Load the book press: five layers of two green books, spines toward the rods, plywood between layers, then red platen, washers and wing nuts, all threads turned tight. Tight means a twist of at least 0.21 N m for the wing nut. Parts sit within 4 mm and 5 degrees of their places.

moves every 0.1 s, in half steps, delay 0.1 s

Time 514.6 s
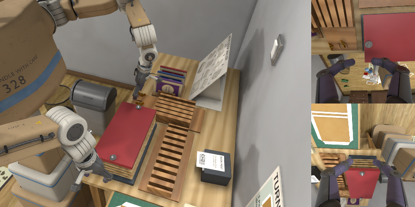C544 R463679345505599516404500529049t500467646i500533647e418592305 L493681450484599505471500404035t500526630i500474630e478589489

hold
Lt500502502i500498502
Lt500511509i500488510
Lt500526516i500471517
Lt500540514i500463515
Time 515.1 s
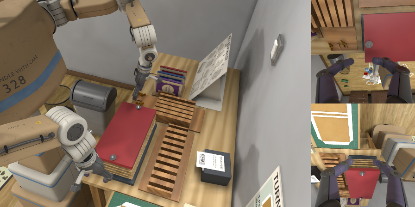C544 R463679345505599516404500529049t500467646i500533647e418592305 L493681450484599505471500404048t500532636i500468636e478589489

Lt500537506i500468507
Lt500524500i500478500
hold
hold
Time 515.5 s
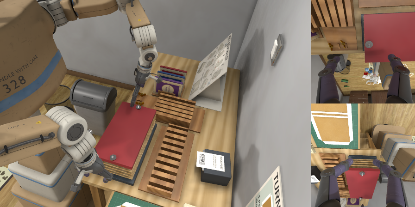C544 R463679345505599516404500529049t500467646i500533647e418592305 L493681450484599505471500404126t500573646i500430647e478589489

hold
L496498505t500488500i500512500
L497498510t500487500i500512500
L498498519500500497500t500488500i500511500
L499498524t500492499i500510499
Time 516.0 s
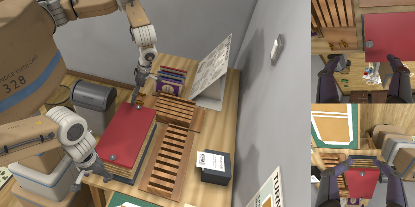C544 R463679345505599516404500529049t500467646i500533647e418592305 L493681451484599505471500404113t500565647i500436647e478589490

L498498529498502496500t500494500i500511500
L499498530t500495500i500511500
L498498532498500496500t500494500i500512500
L498500532t500493500i500511500
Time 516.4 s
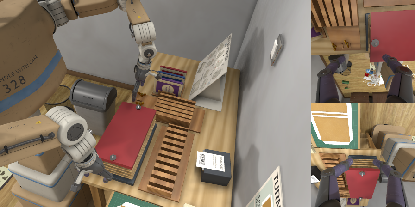C544 R463679345505599516404500529049t500467646i500533647e418592305 L493681456486599504470500405093t500557646i500448647e477589496

L498500532499500494500t500492500i500511500
L499498530t500492500i500512500
L499498530500500497500t500492500i500512500
L498500532500500497500t500492500i500512500
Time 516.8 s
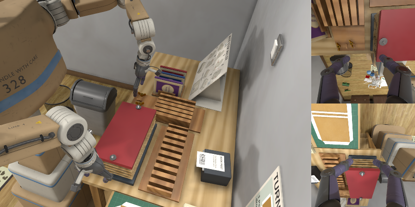C544 R463679345505599516404500529049t500467646i500533647e418592305 L493682463489599503470500405071t500548646i500460647e475589502

L498500532498500496500t500492500i500512500
L499498530498500496500t500489500i500512500
L499498530499500494500t500488500i500513500
L499498530t500488500i500506500
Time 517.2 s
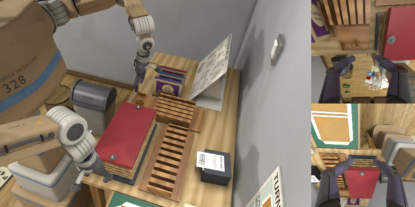C544 R463679345505599516404500529049t500467646i500533647e418592305 L494682469492600502470499405047t500538646i500474647e473590509

L498498529500502497500t500488500i500506500
L498498532498500496500t500488500
L498500532499500494500t500498499i500506498
L498500532t500496498i500511496
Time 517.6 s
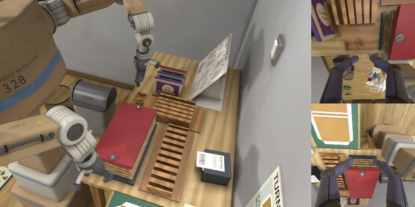C544 R463679345505599516404500529049t500467646i500533647e418592305 L494682476494600501470500405024t500522646i500482647e470590515

L499498530500502497500t500498499i500503499
L498498529498500496500t500492499i500507498
L498500529t500489497i500510496
L499504530500500497500t500499501i500495502
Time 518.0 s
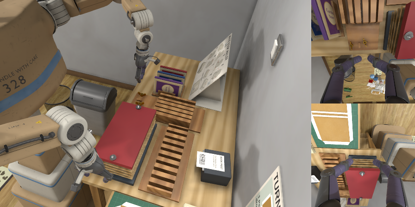C544 R464679345505599516404500529049t500467646i500533647e418592305 L494683482497600500469500405012t500518645i500489645e467591521

L501518531502502501500t500502502
L501538534504502508500
L503564538506500515500
L505580539508500522500
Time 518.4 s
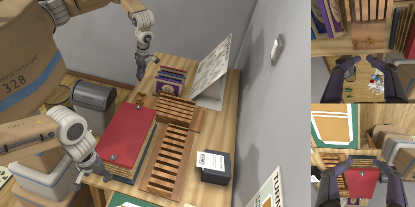C544 R463679345505599516404500529049t500467646i500533647e418592305 L495687489495600501469500405014t500516646i500486646e466594524

L502586537508500522500
L498580529506500518500
L492568519
L490554513503500502500
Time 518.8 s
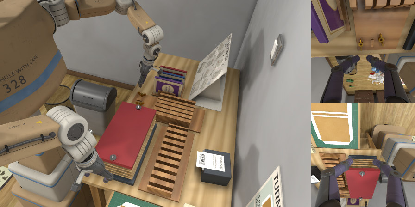C544 R464679345505599516404500529049t500467646i500533647e418592305 L496705497480598506469500405015t500516646i500484647e472603515

L491534505
L492522501
L496508499498500499500
hold
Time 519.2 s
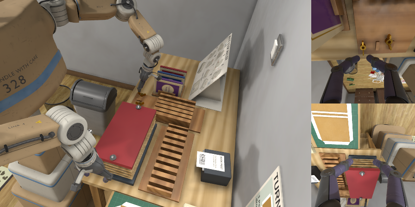C544 R463679345505599516404500529049t500467646i500533647e418592305 L494714498478597507469500405015t500516646i500484647e473609512

hold
L497496498
hold
hold
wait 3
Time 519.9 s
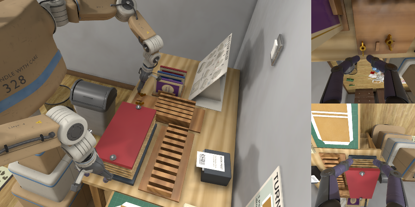C544 R463679345505599516404500529049t500467646i500533647e418592305 L494714498478597507469500405015t500516646i500484647e473609512

hold
L497494498
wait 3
L493512502
L490524503501500498500
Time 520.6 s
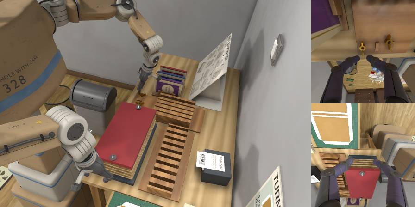C544 R463679345505599516404500529049t500467646i500533647e418592305 L494714498478597507469500405015t500516646i500484647e473609512

L490528503
L490520500
L492514501
L494508501
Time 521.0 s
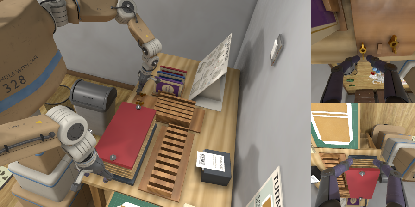C544 R464679345505599516404500529049t500467646i500533647e418592305 L493720499479597507469500405015t500516646i500484647e473612512

hold
hold
hold
Lt500495500i500505500
hold
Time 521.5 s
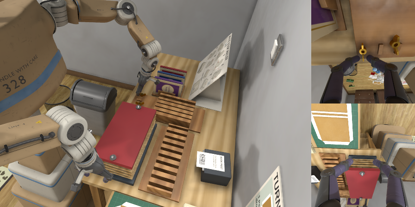C544 R463679345505599516404500529049t500467646i500533647e418592305 L493721499479597507469500405015t500516646i500484647e473613512

Lt500495500i500505500
Lt500495500i500505500
Lt500495500i500505500
Lt500495500i500505500
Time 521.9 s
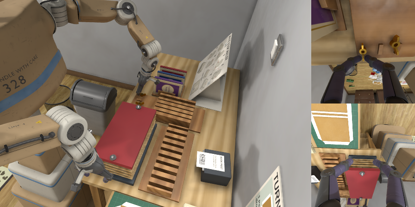C544 R463679345505599516404500529049t500467646i500533647e418592305 L493721499479597507469500405005t500511646i500489647e473613512

Lt500499499i500502499
Lt500495497i500508496
L496494499t500491495i500514493
L496486499t500489495i500516492
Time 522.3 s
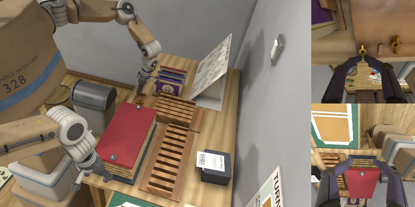C544 R463679345505599516404500529049t500467646i500533647e418592305 L493721499479597507469500405001t500509646i500491647e473613512

L498472499
L498458499
L497460498
hold
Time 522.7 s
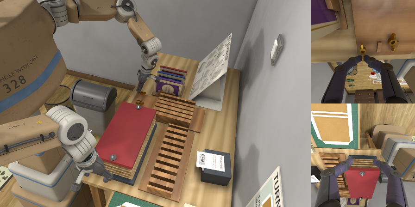C544 R464679345505599516404500529049t500467646i500533647e418592305 L493717499479598507469500405000t500508646i500492646e472610513

L496492499
hold
hold
L496482499498500493500
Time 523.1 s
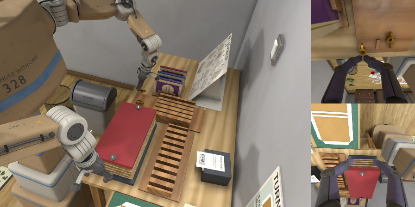C544 R464679345505599516404500529049t500467646i500533647e418592305 L492714499479597507469500405000t500508646i500492646e472609514

L496466499496500486500
L497442495493494477500
L498422486491484473500
L499404472493468477500
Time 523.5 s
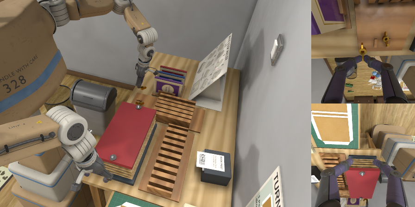C544 R464679346505599516404500529049t500467646i500533647e418592305 L493706498490599503471500404000t500508646i500492646e468605522

L504400460497456485500
L507402449501448496500
L508404438500442500500
L501422424500442503500e531450448
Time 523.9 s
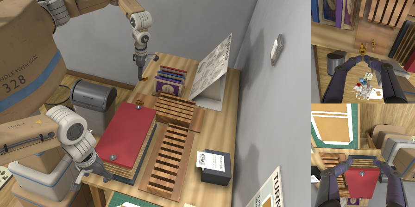C544 R463679345505599516404500529049t500467646i500533647e418592305 L494687490500600500503500400000t500508646i500492646e462597529

L491444414499446504500e534456440
L484466401498452506500e537466430
L477482387495456506500e538474423
L473492382495458506500e537484417
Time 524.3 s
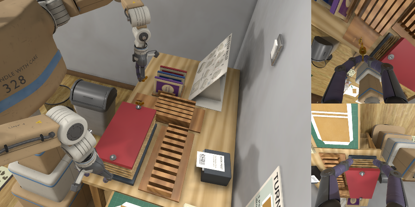C544 R463679345505599516404500529049t500467646i500533647e418592305 L493677472498600498539499408000t500508646i500492646e468589518

L473496382495460506500e534496418
L475496383493460505500e530504414
L475494383493460505500
L473494382493458505500
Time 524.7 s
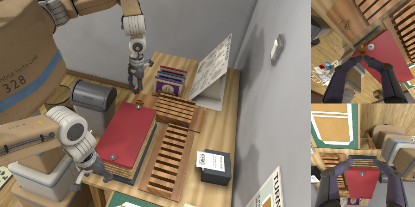C544 R464679345505599516404500529049t500467646i500533647e418592305 L488677447495600494563498423000t500508646i500492646e475587501

L473496385493458505500
L475496383493458505500
L473496385493460505500
L474494388493460505500
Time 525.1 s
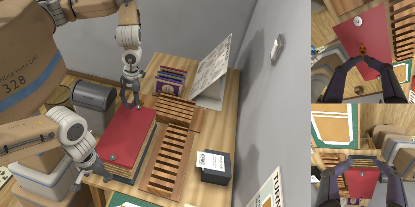C544 R463679345505599516404500529049t500467646i500533647e418592305 L483676423494599489583499445000t500508646i500492646e479589483

L475494386495460503500
L475496386495460503500
L473496385495460503500
L474496388493462505500
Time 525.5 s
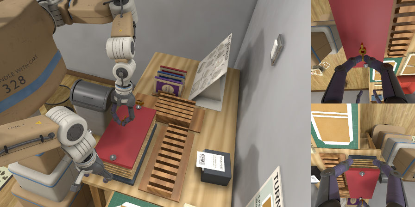C544 R463679345505599516404500529049t500467646i500533647e418592305 L479676399494599484595501470000t500508646i500492646e477592464

L474496391493464502500
L477500406493470502500
L480504426496478502500
L486510450497488500500
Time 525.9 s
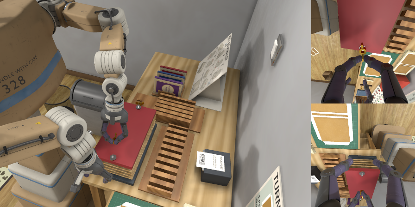C544 R463679345505599516404500529049t500467646i500533647e418592305 L474676377495598480600504494000t500508646i500492646e470595445

L491512473
L496512489
L497508498
hold
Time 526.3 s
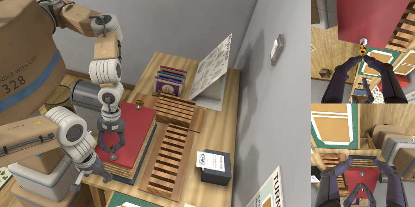C544 R463679345505599516404500529049t500467646i500533647e418592305 L472679371496598479600504497000t500508646i500492646e465598437

hold
hold
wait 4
L499498507
L498498509
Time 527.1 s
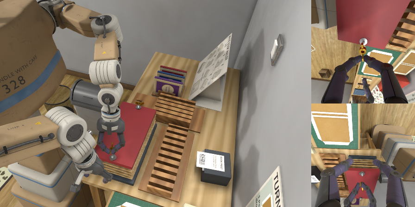C544 R463679345505599516404500529049t500467646i500533647e418592305 L472679371496598479600503497000t500508646i500492646e465598437

hold
hold
hold
L499502504
L499510504
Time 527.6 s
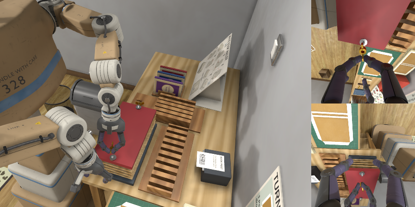C544 R463679345505599516404500529049t500467646i500533647e418592305 L472679371496598479600503497000t500508646i500492646e466598438

L499518504
L499524502
L500524503
L498522503500500500500
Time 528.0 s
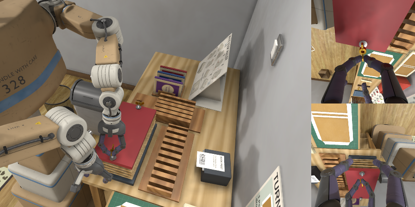C544 R463679345505599516404500529049t500467646i500533647e418592305 L473684371496598479600503497000t500508646i500492646e465600438

L498516503
L498512503
L496510505
L496510505
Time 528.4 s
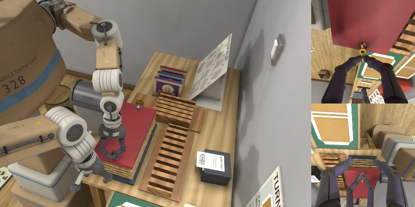C544 R463679345505599516404500529049t500467646i500533647e418592305 L473688371496598479600504497000t500508646i500492646e465603437

L499508504
L499504504500500500500
hold
hold
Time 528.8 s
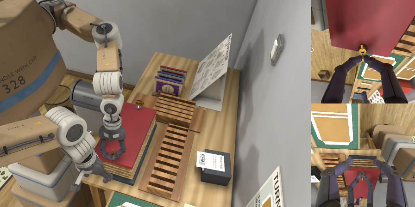C544 R463679345505599516404500529049t500467646i500533647e418592305 L473690371496598479600504497000t500508646i500492646e465605437

hold
Lt500493497i500512495
Lt500498499i500504498
Lt500501500i500499500
Lt500503500i500497500
Lt500505500i500495500
Lt500508500i500493499
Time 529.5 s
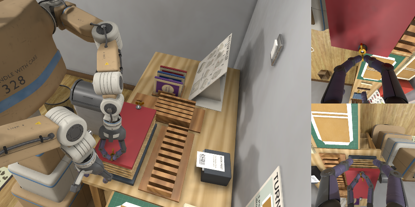C544 R463679345505599516404500529049t500467646i500533647e418592305 L473690371496598479600504497004t500510646i500489647e465605437

Lt500506500i500495500
hold
hold
L498494503
L498486503
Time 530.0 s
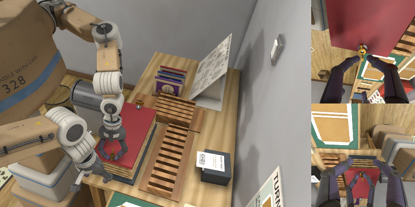C544 R463679345505599516404500529049t500467646i500533647e418592305 L473690371496598479600504497016t500516646i500484647e465605437

L498474506
L499464512500498500500
L503464528502492501500e514472521
L508466547503484502500
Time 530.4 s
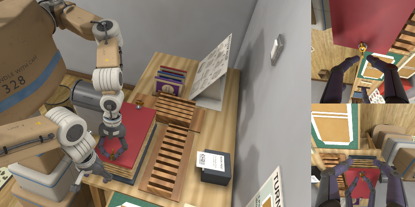C544 R463679345505599516404500529049t500467646i500533647e418592305 L473686372496598479600504497016t500516646i500484647e466602438

L513480577506476502500
L520490597506470502500
L523498610508466503500e538492584
L523500610508466503500e531488583
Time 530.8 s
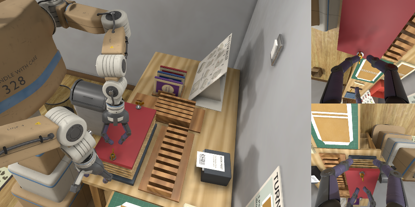C544 R463679345505599516404500529049t500467646i500533647e418592305 L476681385498598481599504513016t500516646i500484647e473598450

L521500609508466503500e526494584
R498498503500496500500 L523500613508464503500e518488583
R501498508500482497500 L523500610508464503500e513482584
R503498515498464493500 L523500607508466503500e506486576
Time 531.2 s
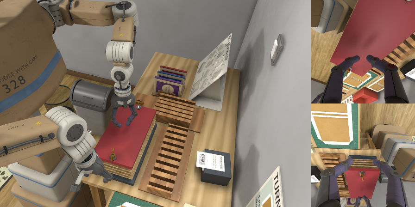C544 R463679345504599516404500528049t500467646i500533647e418592305 L481682408501599486593505538016t500516646i500484647e479596469

R505500522495442491500 L523500610508466503500
R508500529494424488500 L523500610509464505500
R510500533494414488500 L524500608508464503500e492484575
R510500533496412486500 L523500607508466503500e487480571
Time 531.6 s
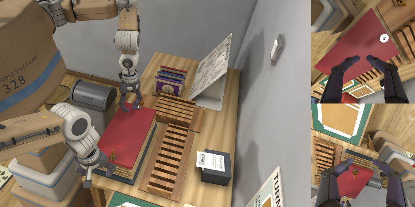C544 R465680349504599515401506490049t500467646i500533647e421591309 L487682431501600491580504560016t500516646i500484647e479594487

R511500531496410486500 L523498607508466503500
R511502531496408486500 L523498607508464503500
R512502533496406486500 L521504606507462501500
R511500534496406486500 L519514599507462498500
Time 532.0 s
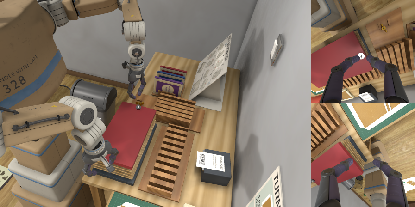C544 R468681356504599514428513432049t500467646i500533647e424588316 L492682453501600495562503578016t500516646i500484647e476592503

R510500533496408486500 L511532583503458492500
R509502530496408486500 L504554572500450487500
R509502530496408486500 L497574556496446479500
R511502531494406488500 L494588546494446475500
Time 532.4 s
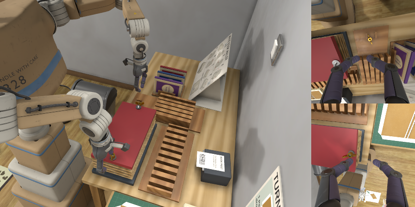C544 R471681363503599513486514402049t500467646i500533647e427586325 L495689471506600498536500593016t500516646i500484647e471597516

R511502531494406488500e511484554 L495586532496454476500
R509500530496408489500 L500574523498466483500
R509500527497414490500 L503556510497482490500
R509500525497422490500 L504542501
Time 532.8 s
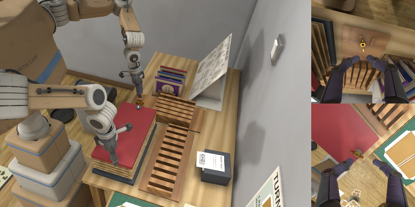C544 R473682370503599512551509414050t500467646i500533647e429582335 L495707479520598500503499600016t500517646i500484647e468608522

R507500521497438490500 L504528498
R502500514498458493500 L501514498500500497500
R499498507500480497500
L497498498
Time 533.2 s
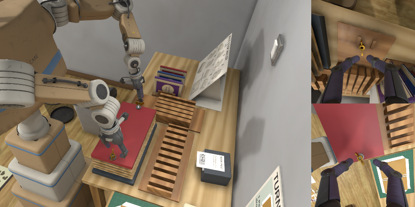C544 R475683374503599511583503445050t500467646i500533647e430581342 L497714480522598500501500600016t500517646i500484647e468612521

hold
R497498498500500500500
hold
R496498499
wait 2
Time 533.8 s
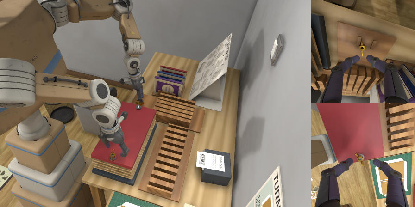C544 R475683375503599511585503447050t500467646i500533647e430581342 L497714479523597500501500600016t500517646i500484647e468612521

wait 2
L498496496
L498496493
hold
L497496498
hold
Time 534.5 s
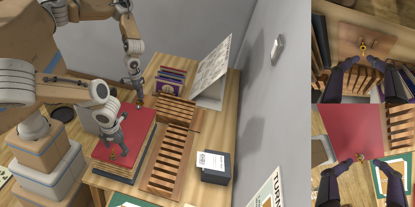C544 R475683375503599511585503447050t500467646i500533647e430581342 L497714479523597500500500600016t500517646i500484647e468612520

hold
L500510500
L501524498500502500500
L501526498
L503520500
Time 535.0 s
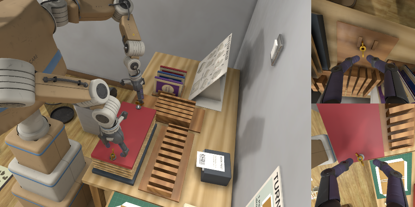C544 R475683375503599511585503447050t500467646i500533647e430581342 L497717479522597500501500600016t500517646i500484647e468614520

L500514500
L498510499
L498502499
hold
